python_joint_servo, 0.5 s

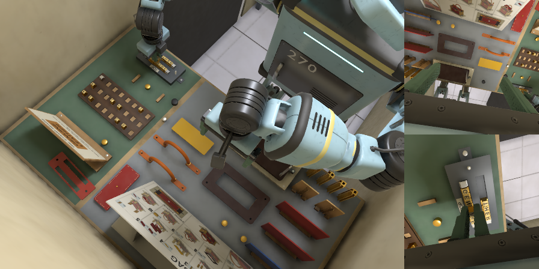R joints 64 99 -88 122 78 -62 117, 222 -491 67, -8 0 -100, -100 2 8, 10. L joints 117 -2 -81 65 -78 104 -110, 459 -60 398, 0 0 -100, 0 -100 0, 110. Torso joints 505. Base. Camera 729 6 1115, -33 -16 -93, -62 78 9
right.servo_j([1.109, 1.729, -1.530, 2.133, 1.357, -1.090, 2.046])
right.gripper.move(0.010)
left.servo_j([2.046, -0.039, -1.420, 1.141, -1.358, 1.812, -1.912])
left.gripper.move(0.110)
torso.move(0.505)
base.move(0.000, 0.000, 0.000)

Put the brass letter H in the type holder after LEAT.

right.servo_j([1.087, 1.783, -1.607, 2.134, 1.334, -0.996, 2.006])
right.gripper.move(0.000)
left.servo_j([2.051, -0.038, -1.418, 1.145, -1.358, 1.814, -1.908])
torso.move(0.504)
